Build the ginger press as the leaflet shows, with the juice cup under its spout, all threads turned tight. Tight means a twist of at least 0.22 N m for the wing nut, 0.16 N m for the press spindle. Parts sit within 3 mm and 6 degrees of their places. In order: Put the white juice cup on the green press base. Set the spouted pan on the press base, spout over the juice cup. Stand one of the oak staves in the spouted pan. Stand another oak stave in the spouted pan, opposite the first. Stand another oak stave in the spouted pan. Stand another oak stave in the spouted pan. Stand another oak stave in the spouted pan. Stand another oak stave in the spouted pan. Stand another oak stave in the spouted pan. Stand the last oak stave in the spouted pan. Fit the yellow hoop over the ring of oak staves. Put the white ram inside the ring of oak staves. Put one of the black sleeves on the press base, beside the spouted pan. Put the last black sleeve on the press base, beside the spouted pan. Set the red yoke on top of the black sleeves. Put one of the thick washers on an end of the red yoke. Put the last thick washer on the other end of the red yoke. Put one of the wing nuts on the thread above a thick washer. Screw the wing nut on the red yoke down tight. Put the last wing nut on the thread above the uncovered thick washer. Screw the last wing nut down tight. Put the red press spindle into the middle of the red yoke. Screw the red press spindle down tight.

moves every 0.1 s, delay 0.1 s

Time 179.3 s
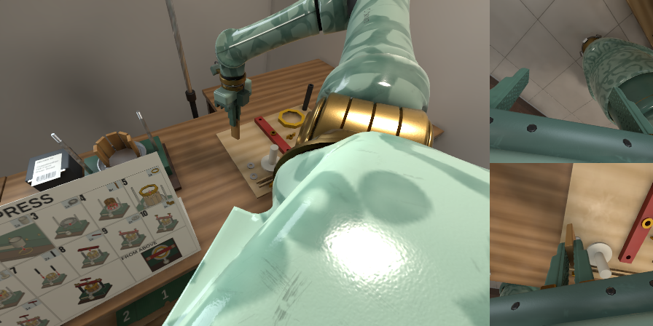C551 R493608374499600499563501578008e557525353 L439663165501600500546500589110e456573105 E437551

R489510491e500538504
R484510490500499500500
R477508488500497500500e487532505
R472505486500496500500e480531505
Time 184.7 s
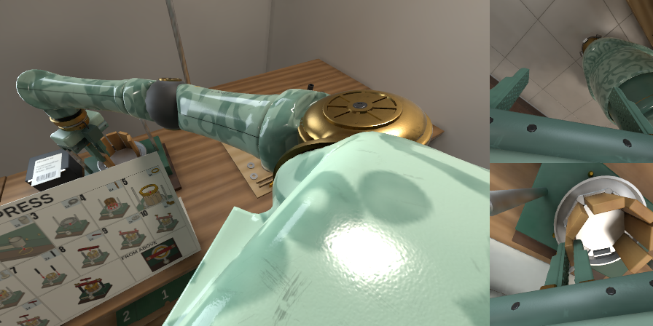C551 R396616345500600500531500595008e467558329 L439663165501600499546500589110e456573105 E437551

hold
hold
R501498500
R501491500
R501483500
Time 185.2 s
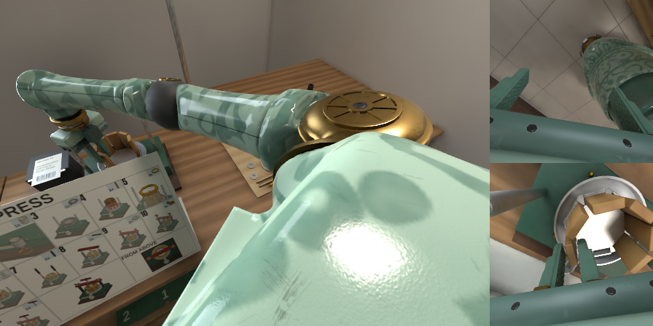C551 R396616345500600500531500595018e467558329 L439663165501600500546500589110e456573105 E437551

R506481501500499500500
R514483503500497500500
R528486506500496500500
R542488508500495500500
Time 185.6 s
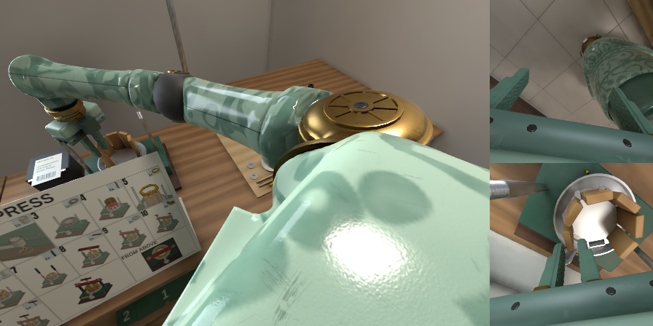C551 R399609346500600500529500596018e471557334 L439663165501600500546500589110e456573105 E437551

R551490510499494499500
R554493510499494499500
R554495510499494499500
R553496510499494499500
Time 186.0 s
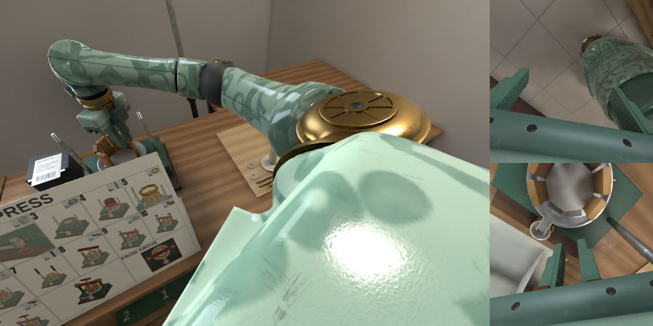C551 R419604350499600500521500598018e492559350 L439663165501600500546500589110e456573105 E437551

R554498510499494499500
R554500510500493499500
R554501510500493499500
R554503510499493499507
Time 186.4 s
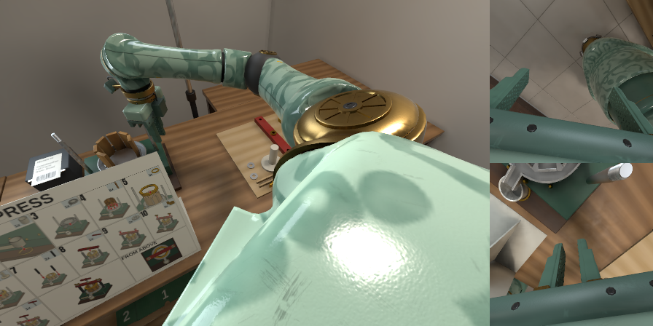C551 R443603354499600501511499599018e515558358 L439663165501600500546500589110e456573105 E437551

R554505510499493499500
R553506511499493499500
R553507511499493499500
R553508510500493500500
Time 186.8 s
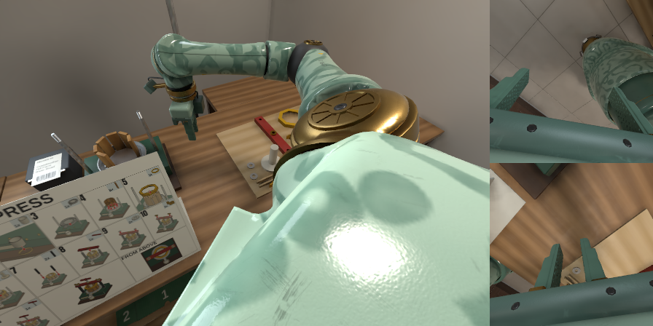C551 R466605358500600500501500600025e538553359 L439663165501600500546500589110e456573105 E437551

R553508510500493500500
R552509510500493500500
R552509510500493499500
R552509510500493499500
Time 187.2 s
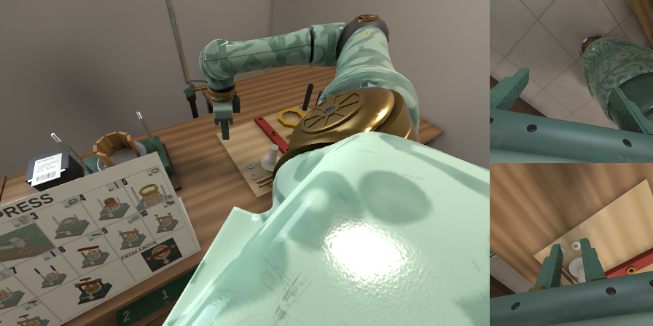C551 R489609363499600500490500599025e560540354 L439663165501600500546500589110e456573105 E437551

R552510510500494500500
R552510510500494500500
R552509510499494500500e524480478
R552508510500494500500
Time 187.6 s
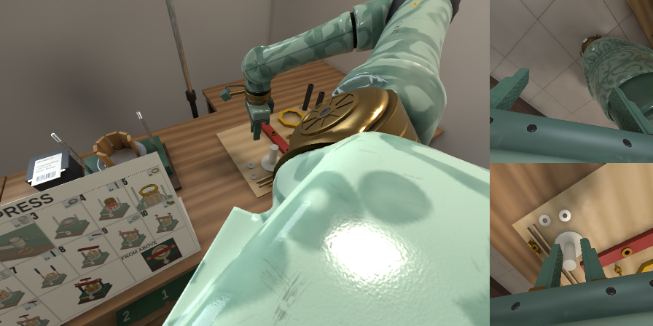C551 R512614367500600500480500598025e573526345 L439663165501600500546500589110e456573105 E437551

R552508510500494499500
R553507510500494499500
R553507510500494500500
R552506510500494500500e516498482
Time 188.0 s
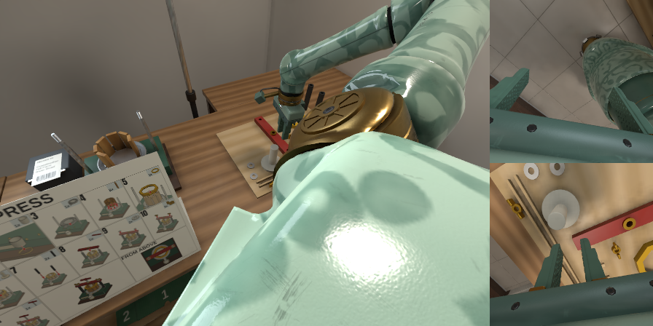C551 R535617371500600500472500596025e581519335 L439663165501600500546500589110e456573105 E437551

R552505510500494499500e516500482
R553505509500495499500e514503484
R553504509500495500500
R552503510500495500500
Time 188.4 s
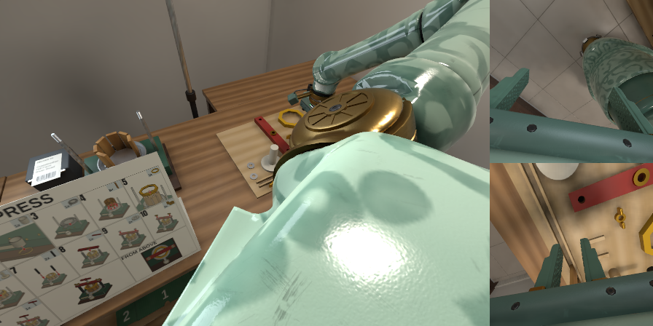C551 R558620375500600500464500593025e588520327 L439663165501600500546500589110e456573105 E437551

R551503510500495499500
R548503509500495499500
R536503506501495500500
R523504503
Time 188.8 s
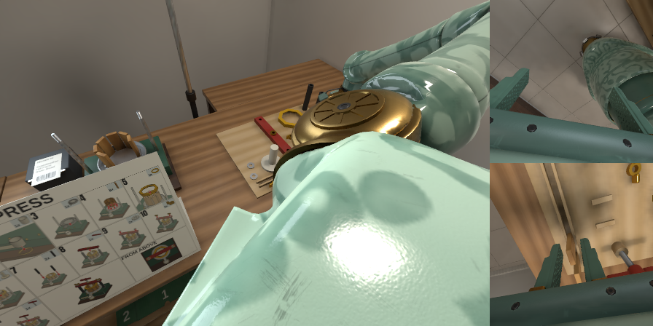C551 R580622380499600499457500590025e593524323 L439663165501600500546500589110e456573105 E437551

R511505502500498499500
R503506501
R499505500
hold
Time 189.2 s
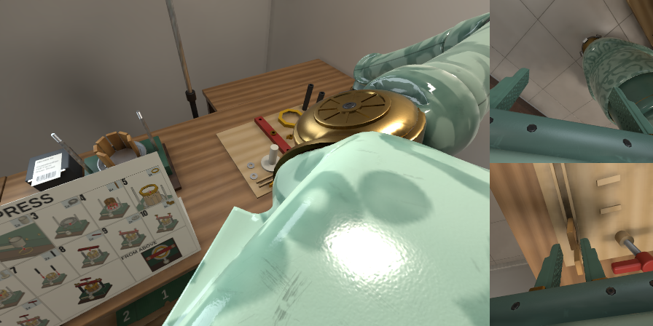C551 R587624381500600500454500589025e594526322 L439663165501600499546500589110e456573105 E437551

hold
hold
R500505501
R500511501500501500500
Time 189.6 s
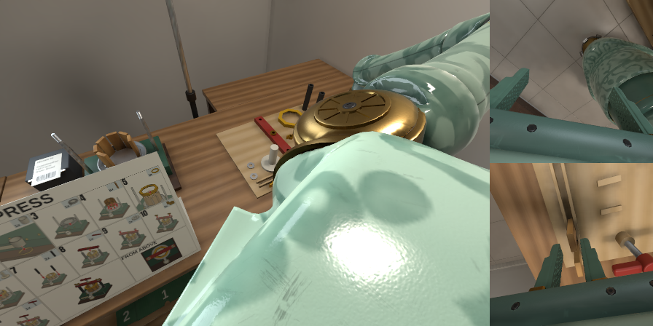C551 R586625381500600500454500589025e594527322 L439663165501600500546500589110e456573105 E437551

R500515501
R500516500
R500513500
R501508500
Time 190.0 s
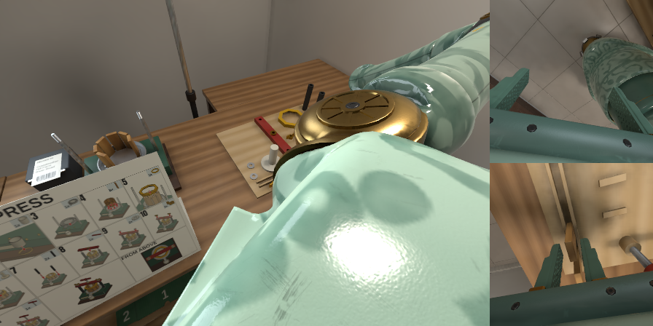C551 R586631381500600500454500589025e593530325 L439663165501600500546500589110e456573105 E437551

R500504500
hold
hold
R500499500500500500474
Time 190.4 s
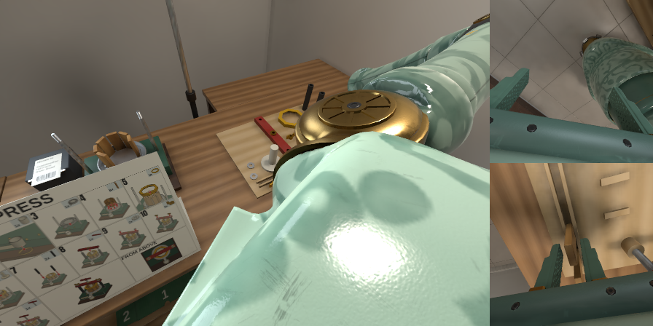C551 R586633381500600500455500589025e592531326 L439663165501600499546500589110e456573105 E437551

hold
hold
hold
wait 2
R500491500
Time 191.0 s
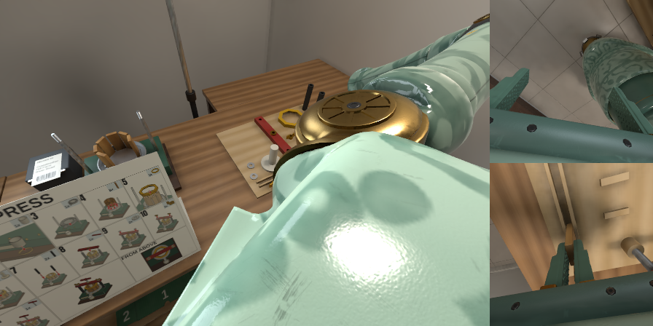C551 R587633381500600500455500589008e592531326 L439663165501600499546500589110e456573105 E437551

R499481499
R493474497
R485470495
R472470491e501479490
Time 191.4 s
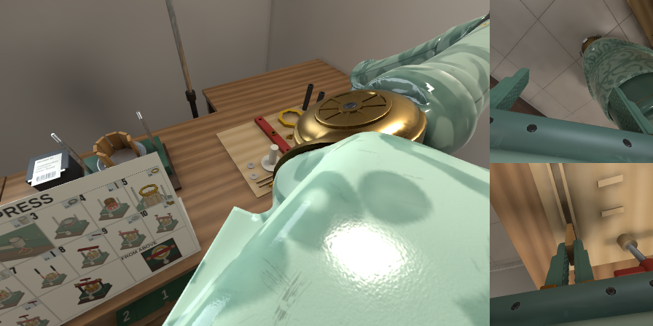C551 R585626381500600500455500589008e593527323 L439663165501600499546500589110e456573105 E437551

R461472488
R454477486
R451481485
R449485485
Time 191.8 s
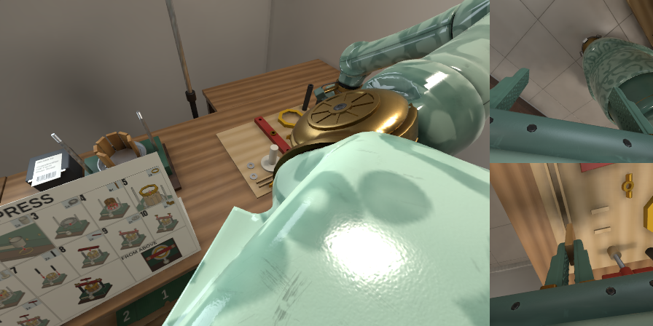C551 R570614376501600500455500589008e592517321 L439663165501600499546500589110e456573105 E437551

R448488485
R447489485
R447490485e487498515
R446492485e486502518
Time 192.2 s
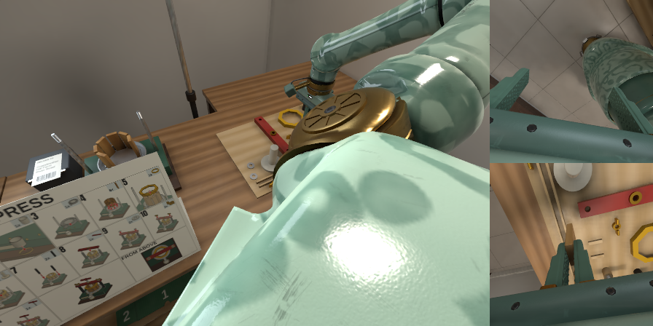C551 R547608369501600500455500589008e586511325 L439663165501600499546500589110e456573105 E437551

R447493487e484505522
R447494487
R446495487
R446495487
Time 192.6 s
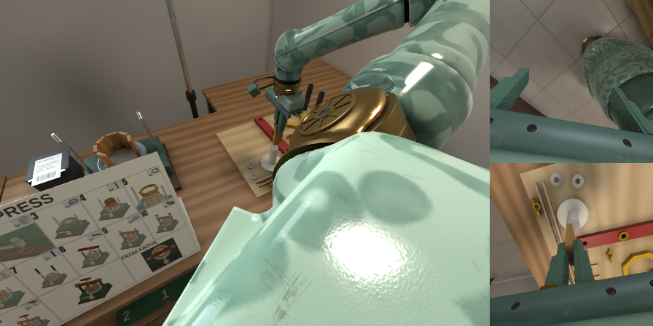C551 R524605363501600500454500589008e579513335 L439663165501600499546500589110e456573105 E437551

R446496488
R446497488
R446497489
R446498489
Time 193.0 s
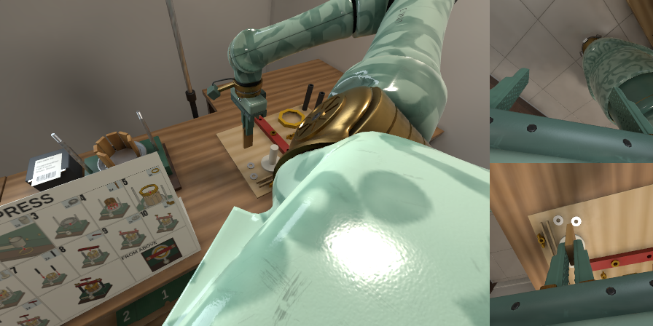C551 R500603358501600500454501589008e567524348 L439663165501600499546500589110e456573105 E437551

R446499489e457573520
R446500490e448567513
R445500491
R445500491
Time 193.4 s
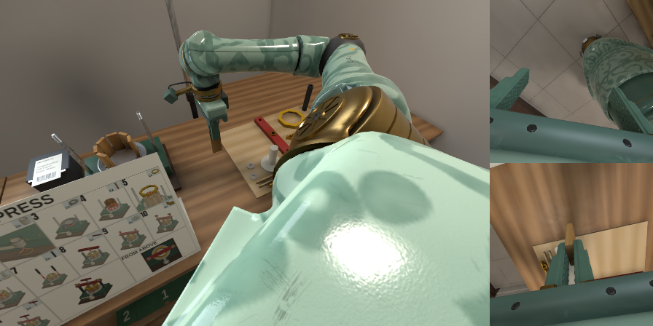C551 R476603354500600499455501589008e548553357 L438663165501600499546500589110e456573105 E437551

R445501491
R445502491
R446502492
R446503493
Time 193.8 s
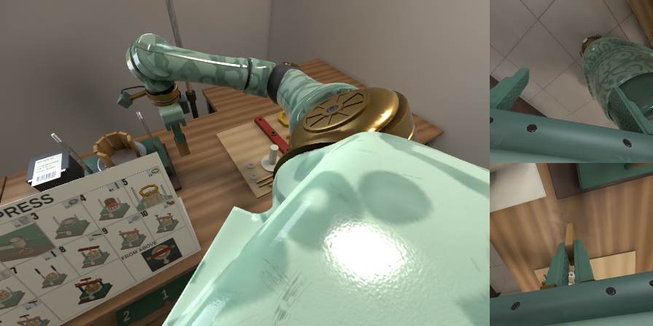C551 R452603350501600499455501589008e522565357 L439663165501600499546500589110e456573105 E437551

R446504494
R446505494e447508478
R446506495e448507473
R448507496
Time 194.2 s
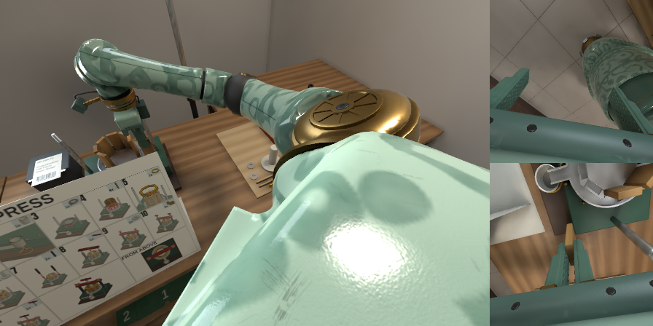C551 R428604347501600499455501589008e497568349 L439663165501600499546500589110e456573105 E437551

R453508498
R467508499
R481508500
R492508502
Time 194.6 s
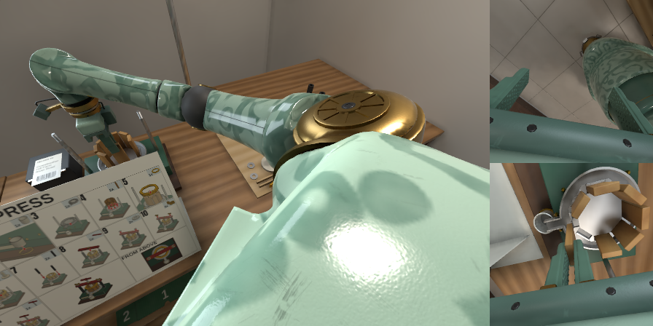C551 R408607345501600499455501589008e478567337 L439663165501600499546500589110e457573105 E437551

R498507502
R501504501
hold
hold
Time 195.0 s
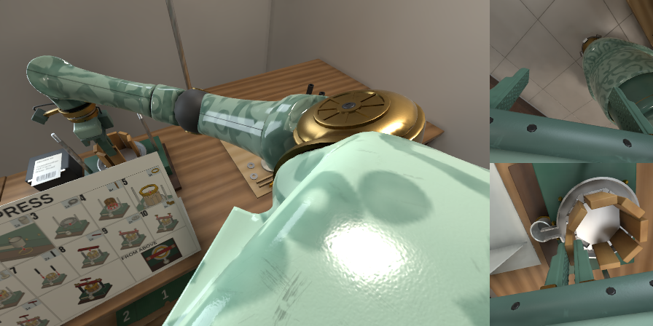C551 R405610346500600500454500589008e476567335 L439663165501600499546500589110e456573105 E437551

hold
R500501501
R500502501
R500503501
R500505501
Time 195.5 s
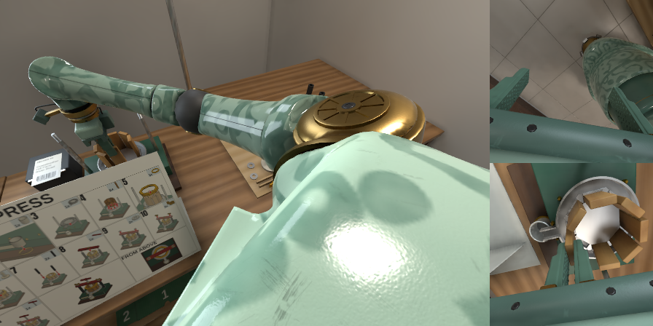C551 R405611346500600500455500589008e476567335 L439663165501600499546500589110e456573105 E437551

R500505500500500501500
R500504500
R501504500
R501505500
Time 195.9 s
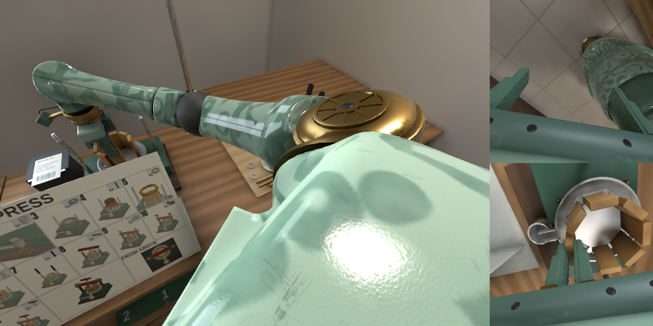C551 R405613346499600500455500589008e477568335 L439663165501600499546500589110e456573105 E437551

R500505500
R500504500
R500503500
R501503500
